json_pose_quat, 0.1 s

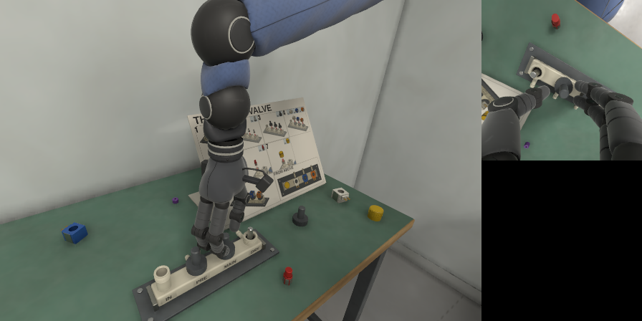R 684 -106 84, 0 0 -100, -25 97 0, 44, tips 0 -34 177, 15 33 178, -15 33 178. Base. Camera 412 152 439, 60 -66 -45, -73 -68 2
{"arm": {"position": [0.684, -0.106, 0.084], "rotation": [0.001, -0.124, 0.992, -0.001], "gripper": 0.044, "thumb": [0.000, -0.034, 0.177], "index": [0.015, 0.033, 0.178], "middle": [-0.015, 0.033, 0.178]}, "base": [0.000, 0.000, 0.000]}

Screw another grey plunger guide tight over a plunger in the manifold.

{"arm": {"position": [0.686, -0.105, 0.082], "rotation": [0.001, -0.324, 0.946, 0.000], "index": [0.015, 0.032, 0.178], "middle": [-0.015, 0.034, 0.178]}}
